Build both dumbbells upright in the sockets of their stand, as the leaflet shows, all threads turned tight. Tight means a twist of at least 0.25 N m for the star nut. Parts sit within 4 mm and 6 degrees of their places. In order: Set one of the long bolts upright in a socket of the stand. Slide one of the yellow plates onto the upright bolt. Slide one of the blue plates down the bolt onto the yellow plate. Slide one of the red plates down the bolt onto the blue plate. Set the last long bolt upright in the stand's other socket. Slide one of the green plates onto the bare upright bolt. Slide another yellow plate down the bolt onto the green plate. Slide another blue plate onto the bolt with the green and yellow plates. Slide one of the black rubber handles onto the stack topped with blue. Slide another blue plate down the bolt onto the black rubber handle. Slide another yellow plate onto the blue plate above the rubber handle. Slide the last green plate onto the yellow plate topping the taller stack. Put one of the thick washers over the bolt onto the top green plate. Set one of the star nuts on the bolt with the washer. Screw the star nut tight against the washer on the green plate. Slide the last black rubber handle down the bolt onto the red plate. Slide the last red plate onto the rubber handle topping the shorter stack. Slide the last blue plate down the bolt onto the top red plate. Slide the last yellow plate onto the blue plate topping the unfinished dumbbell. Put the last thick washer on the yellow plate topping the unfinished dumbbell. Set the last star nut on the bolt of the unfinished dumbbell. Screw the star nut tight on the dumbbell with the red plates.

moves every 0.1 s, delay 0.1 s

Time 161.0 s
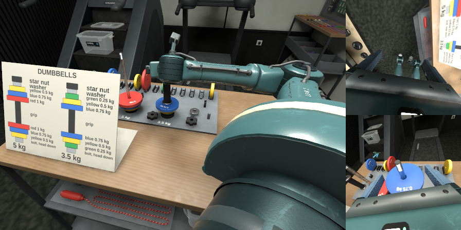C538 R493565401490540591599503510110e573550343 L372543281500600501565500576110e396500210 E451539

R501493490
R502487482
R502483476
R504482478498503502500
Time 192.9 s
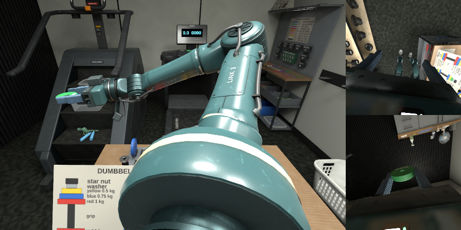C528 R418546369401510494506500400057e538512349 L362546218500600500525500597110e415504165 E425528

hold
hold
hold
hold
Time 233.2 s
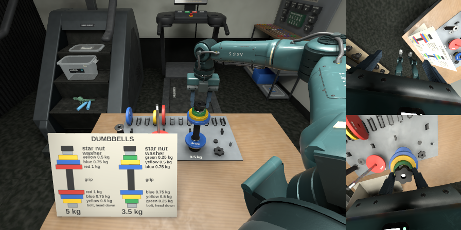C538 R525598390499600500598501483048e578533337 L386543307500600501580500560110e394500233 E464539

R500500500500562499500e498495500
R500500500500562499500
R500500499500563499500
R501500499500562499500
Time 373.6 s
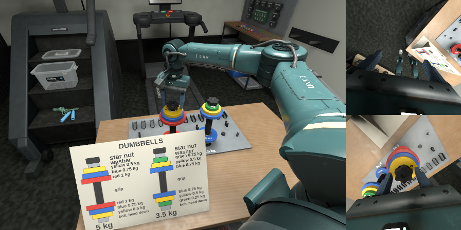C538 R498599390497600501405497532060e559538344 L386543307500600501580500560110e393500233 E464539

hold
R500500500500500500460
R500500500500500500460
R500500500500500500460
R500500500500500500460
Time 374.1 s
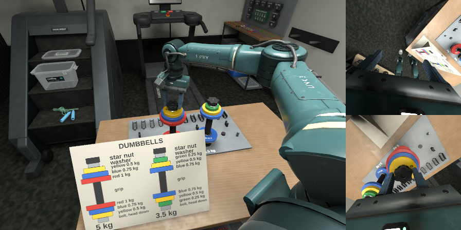C538 R498599390497600501405497532048e559538344 L386543307500600501580500560110e393500233 E464539

R500500500500500500490
R500500500500500500490
R500500500500507500490
R500500500500520500500
R500500500499536500500e499497500
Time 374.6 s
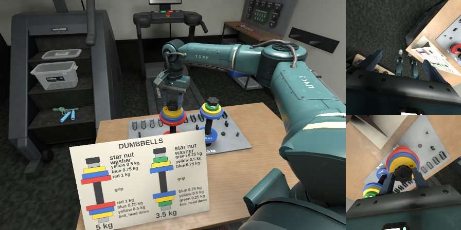C538 R498599390497600501408497539048e559538344 L386543307500600501580500560110e393500233 E464539

R500500500499550500500
R500500500499558500500
R500500500499562500500
R501500500498562501500e501497499
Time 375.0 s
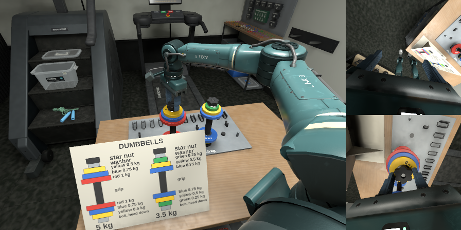C538 R498599390498600501457498590048e559538344 L386543307500600501580500560110e393500233 E464539

R500500499498562501500
R500500499498562501500
R500500499498562501500
R500500499498563502500
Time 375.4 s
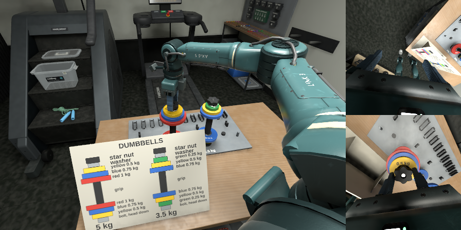C538 R498599390498600502543499590048e559537344 L386543307500600501580500560110e394500233 E464539

R500500499498563502500
R500500499498562502500e500497500
R500500499498562502500
R499500499498562502500
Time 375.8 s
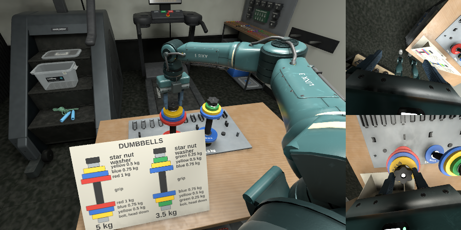C538 R498599390499600501597501522048e559536344 L386543307500600501580500560110e394500233 E464539

R499500499499562502500
R499500499499562502500
R500500500500562502500e503498499
R500500500500563502500
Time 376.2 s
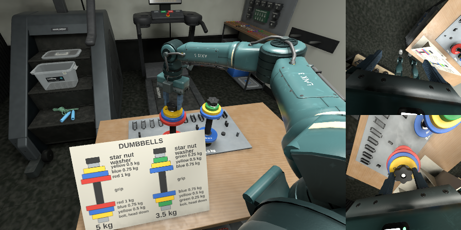C538 R498599390499600500578501438048e558536344 L386543307500600501580500560110e393500233 E464539

R499500500500562502500
R499500500500558501500e501495499
R500500500500550501500
R500500500500539501500
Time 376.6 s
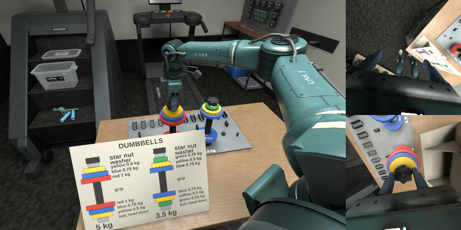C538 R498599390498600500505501400048e558535344 L386543307500600501580500560110e393500233 E464539

R500500500500529501500
R500500500500518501500
hold
hold
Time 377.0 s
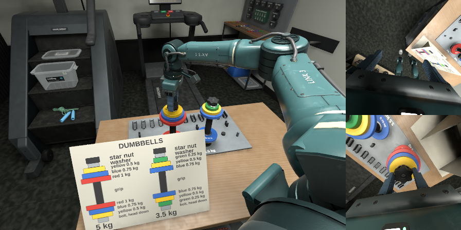C538 R498599390498600501469500405048e559534344 L386543307500600501580500560110e394500233 E464539

hold
R499500500500500500512
hold
R500500500
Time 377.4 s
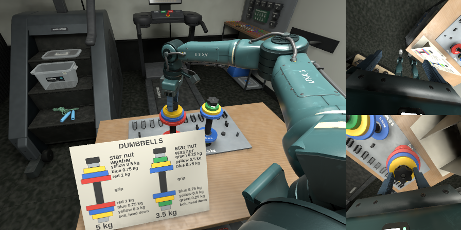C538 R498599390498600501469500405056e558534344 L386543307500600501580500560110e393500233 E464539

hold
R501500500500493501500
R500500500500480500500
R500500500501464500500
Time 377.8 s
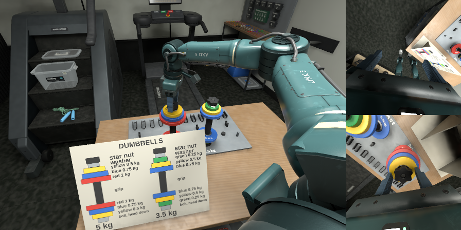C538 R498599390497600501476500403060e559534344 L386543307500600501580500560110e394500233 E464539

R499500500501450500500
R500500500501441500500
R500500500501438499500
R500500500501438499500
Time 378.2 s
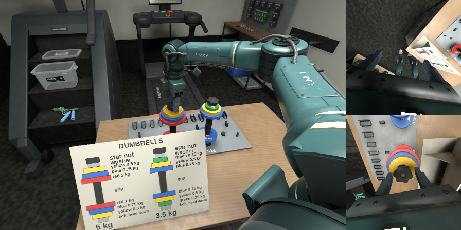C538 R498599390497600501547502412060e559535344 L386543307500600501580500560110e393500233 E464539

R500500500501438500500e500499500
R500500500501438500500
R500499500501438500500
R500500500501438499500
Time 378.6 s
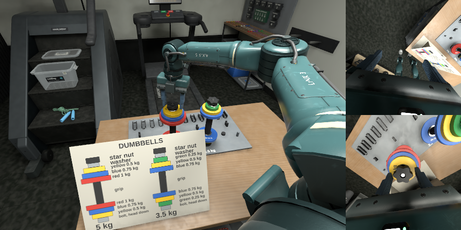C538 R498599390497600501598503481060e559536344 L386543307500600501580500560110e394500233 E464539

R500500501501438500500
R499500500501438500500
R500500500501438500500e500499500
R500501500501438500500
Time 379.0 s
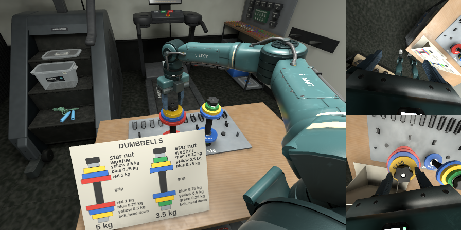C538 R498599390497600500576502564060e559537344 L386543307500600501580500560110e394500233 E464539

R500500500501438500500
R500501500501438499500
R500500500501438500500
R500499500501438500500
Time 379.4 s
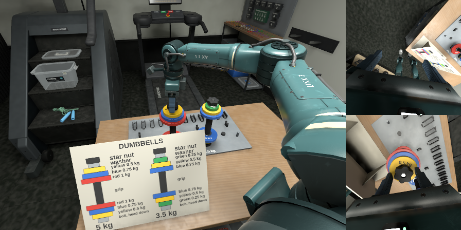C538 R498599390498600501498499600060e559537344 L386543307500600501580500560110e393500233 E464539

R501500500501438500500
R500500500501442500500e501498499
R500500500501450500500
R499499500501460500500
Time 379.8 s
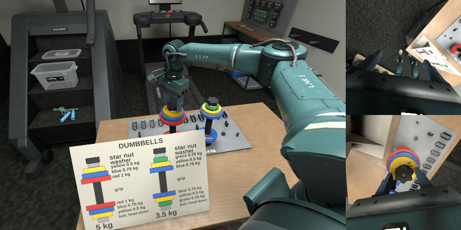C538 R498599390497600501423497564060e559537344 L386542307500600500580500560110e393500233 E464539

R500500500501471499500
R500501500500482499500
R500500500500492500500
hold
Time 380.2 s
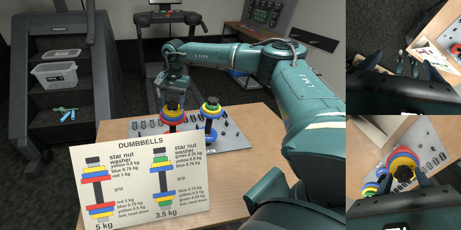C538 R498599390498600501405498532060e559537344 L386542307500600501580500560110e394500233 E464539

hold
hold
R500500500500500500460
R500500500500500500460
R500500500500500500460
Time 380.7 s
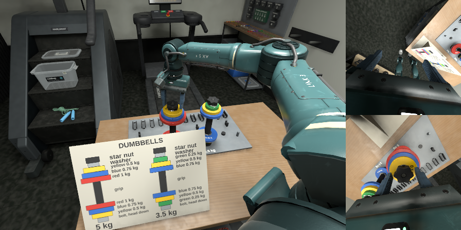C538 R498598390497600501405497531057e559537344 L386542307500600501580500560110e394500233 E464539

R500500500500500500460
R500500500500500500490
R500500500500500500490
R500500500500508500490
R500500500499520500500
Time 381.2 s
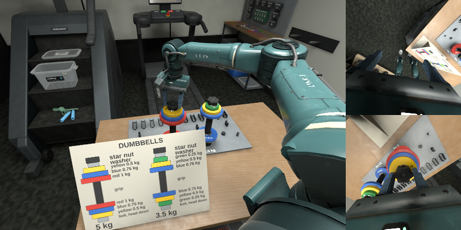C538 R498598390497600501405497531048e559537344 L386542307500600501580500560110e394500233 E464539

R500500500499536500500
R500500500499550500500
R500500499499559501500
R500500499499562501500e500496500
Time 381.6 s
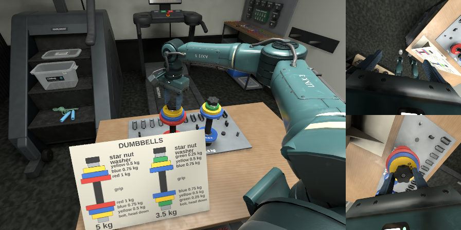C538 R498598390498600501430497571048e559537344 L386542307500600501580500560110e394500233 E464539

R500500500498562501500
R500500500498562501500
R500500499498562501500
R500500499498562501500
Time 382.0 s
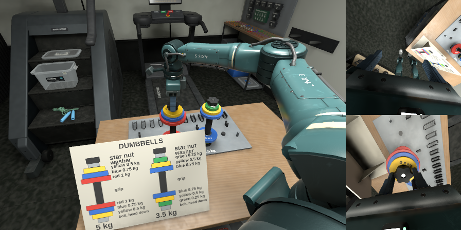C538 R498599390498600502511499599048e559537344 L386543307500600501580500560110e394500233 E464539

R500500499498563502500
R500500499498563502500e500497500
R500500499498562502500
R499500499498562502500
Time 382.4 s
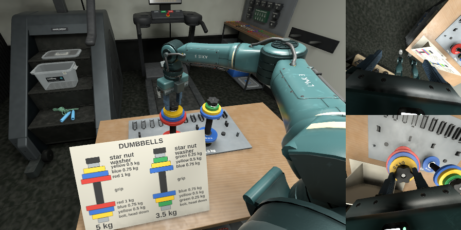C538 R498599390499600502585500553048e559537344 L386543307500600501580500560110e393500233 E464539

R499500499499562502500
R499500499499562502500
R500500500499562503500e503496499
R500500500500562503500
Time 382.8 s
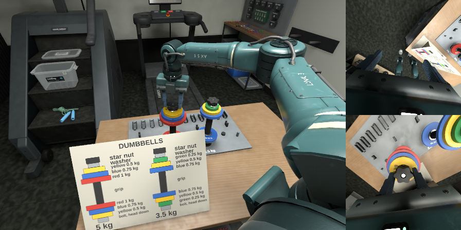C538 R498599390499600501595501468048e558536344 L386543307500600501580500560110e394500233 E464539

R499500500500562502500
R499500500500562501500
R499500500500558501500
R500500500500551501500
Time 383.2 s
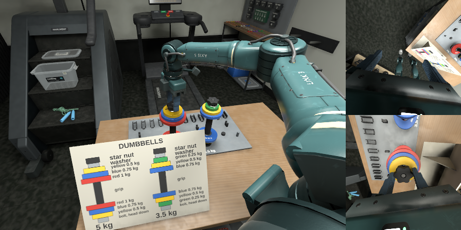C538 R498599390498600500535501406048e558535344 L386543307500600501580500560110e393500233 E464539

R500500500500541501500
R500500500500530501500
R500500500500518501500
R500500500500508501500
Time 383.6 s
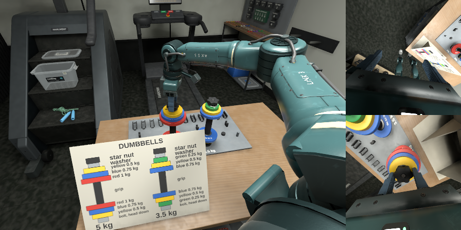C538 R498599390498600500475500403048e558535344 L386543307500600501580500560110e393500233 E464539

hold
hold
R500500500500500501512
hold
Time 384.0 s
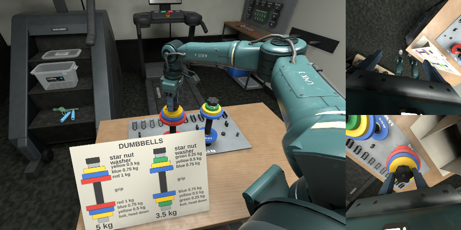C538 R498599390498600500468500405048e558535344 L386543307500600501580500560110e393500233 E464539

R500500500
hold
R500500500500497500500
R500500500501486500500
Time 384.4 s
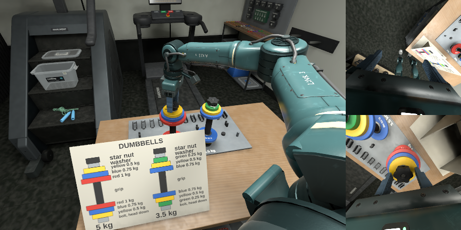C538 R498599390497600500468499405060e559535344 L386543307500600501580500560110e393500233 E464539

R500500500501472500500
R500500500501457500500e500499500
R500500500501445499500
R499500500501439499500
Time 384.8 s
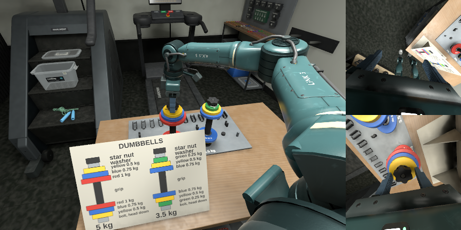C538 R498599390497600501504501400060e559535344 L386543307500600501580500560110e393500233 E464539

R500500500501438499500
R500500500501438500500
R500500500501438500500e500498500
R500500500501438500500
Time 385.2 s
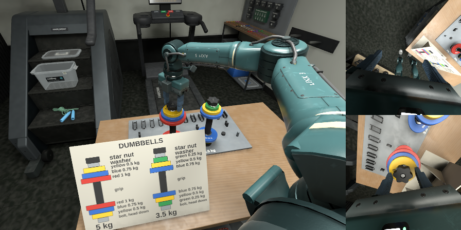C538 R498599390497600501580503440060e559536344 L386542307500600501580500560110e394500233 E464539

R500499500501438500500
R500500500501438499500
R500500500501438499500
R500501500501438500500
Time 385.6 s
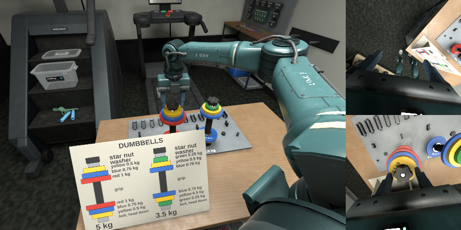C538 R498599390497600501597502525060e559536344 L386542307500600501580500560110e394500233 E464539

R500500500501438500500
R500500500501438500500
R500500500501438499500e499498500
R500500500501438499500
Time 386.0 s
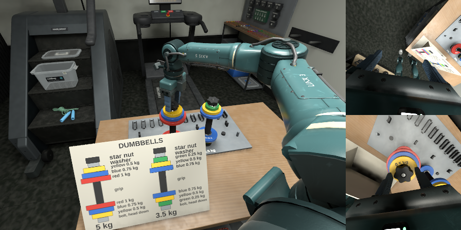C538 R498599390497600501542501591060e559537344 L386542307500600501580500560110e394500233 E464539

R499499500501438500500
R500501500501438500500
R501500500501439500500
R500500500501445499500
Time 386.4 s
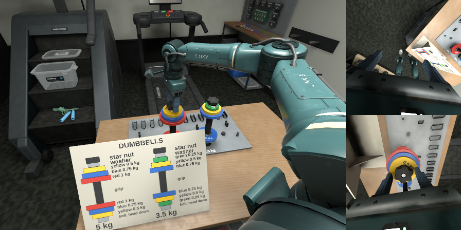C538 R498599390497600501455498589060e559537344 L386542307500600501580500560110e394500233 E464539

R500500500501454499500
R500500500500466500500
R500500500500477500500
R500500501500488500500
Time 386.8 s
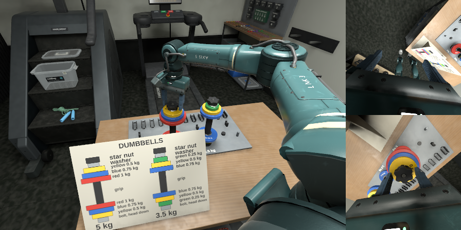C538 R498599390497600501409497542060e559538344 L386542307500600501580500560110e394500233 E464539

hold
R500500500
R500500499500500500500
hold
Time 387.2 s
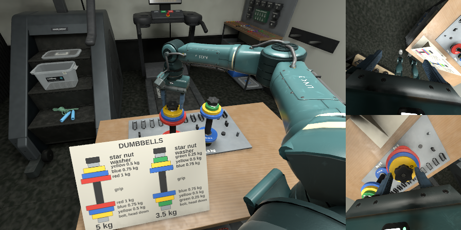C538 R498599390497600501405497532060e559538344 L386542307500600501580500560110e394500233 E464539

R500500500500500500460
R500500501500500500460
R500500500500500500460
R500500500500500500460
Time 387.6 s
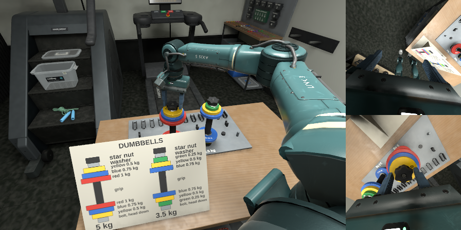C538 R498599390497600501405497532050e559538344 L386542307500600501580500560110e394500233 E464539

R500500500500500500490
R500500500500500500490
R500500500500502500490
R500500500500514500500e501496499
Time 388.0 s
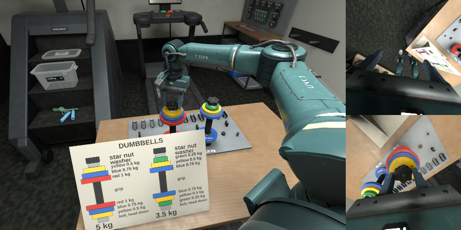C538 R498599390497600501405497532048e559538344 L386542307500600501580500560110e394500233 E464539

R500500500500528500500
R500500500499544500500
R500500500499555500500
R500500499499561501500
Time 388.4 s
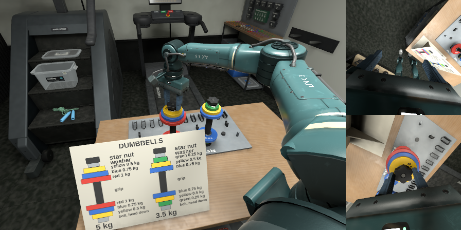C538 R498599390498600501430498572048e559538344 L386543307500600501580500560110e394500233 E464539

R500500499499562501500
R500500500498562501500e499498500
R500500500498562501500
R500500499498562501500
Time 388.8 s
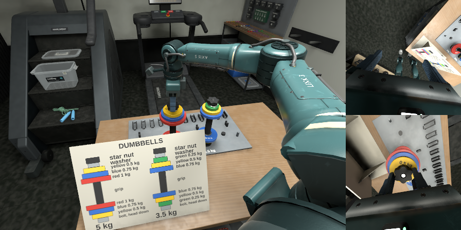C538 R498599390498600501512499599048e559538344 L386543307500600501580500560110e394500233 E464539

R500500499498562502500e500496500
R500500499498563502500
R499500499498561502500
R499500499499549502500
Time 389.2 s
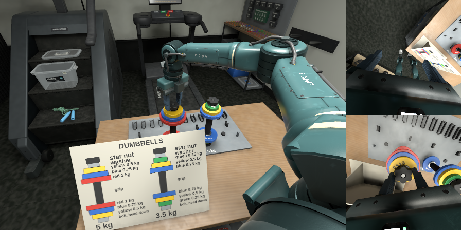C538 R498599390499600502585500553048e559536344 L386543307500600501580500560110e393500233 E464539

R499500499499536502500
R500500499499526502500
R500500500499521502500
R500500500499519502500
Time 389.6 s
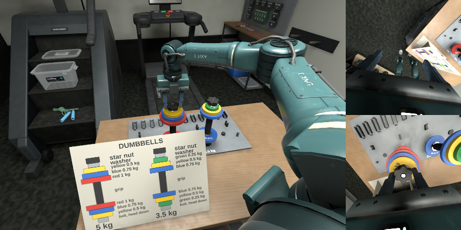C538 R498599390499600501600501506048e558536344 L386543307500600501580500560110e393500233 E464539

R499500500499519502500
R499500499500519502500
R499500499500519502500
R500500500500519502500
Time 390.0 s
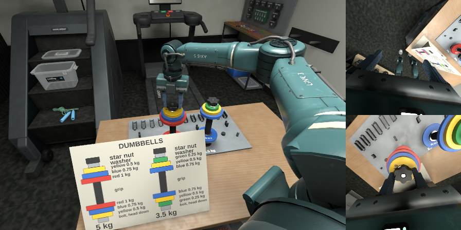C538 R498599390499600501598501479048e558536344 L386543307500600501580500560110e394500233 E464539

R500500500500520502500
R499500500500520502500
R499500500500520502500
R499500500500520502500
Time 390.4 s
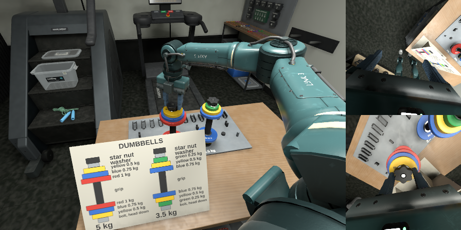C538 R498599390499600500588501453048e558536344 L386543307500600501580500560110e393500233 E464539

R500500500500519502500
R500500500500515502500
R500500500501510502500
R500500500501508501500
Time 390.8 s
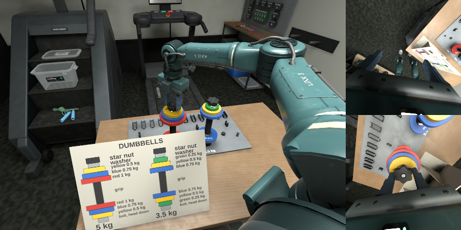C538 R498599390498600500575501434048e558536344 L386543307500600501580500560110e394500233 E464539

R500500500501508501500e501497500
R500500500500498500500
hold
hold
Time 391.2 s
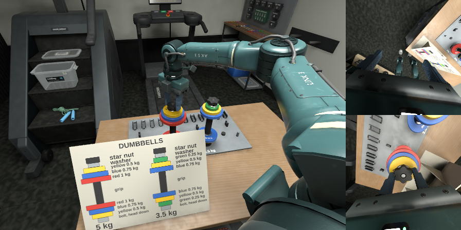C538 R498599390498600500574501432048e558535344 L386543307500600501580500560110e394500233 E464539

hold
hold
R500500500500501500500
R500500500500504500500
hold
